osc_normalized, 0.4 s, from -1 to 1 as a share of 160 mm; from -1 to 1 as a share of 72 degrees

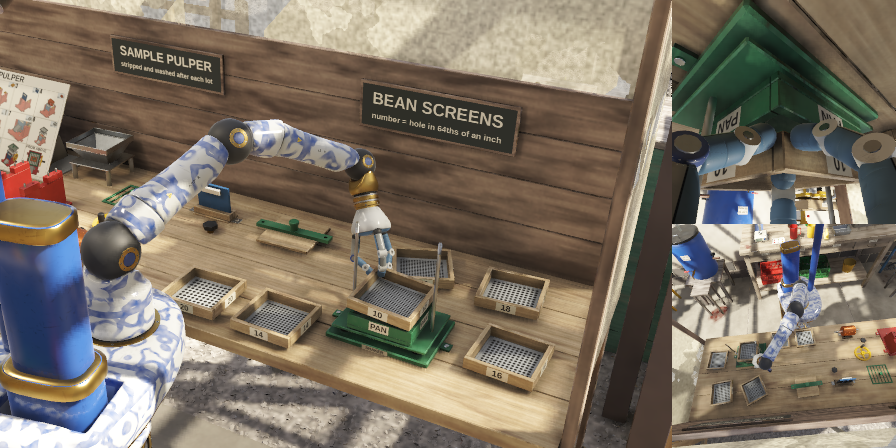R 426 -455 898, -45 -32 -84, 12 -95 30, 13, tips 0 -15 143, 12 7 144, -13 7 144. Base. Camera -1124 -730 1859, 86 21 -47, 25 -97 3

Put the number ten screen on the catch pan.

[0.003, 0.009, 0.052, 0.017, -0.003, -0.005, 1.00, 0.000, 0.021, -0.009, -0.022, -0.015, -0.019, 0.029, -0.013, -0.022, 0.000, 0.000, 0.000]
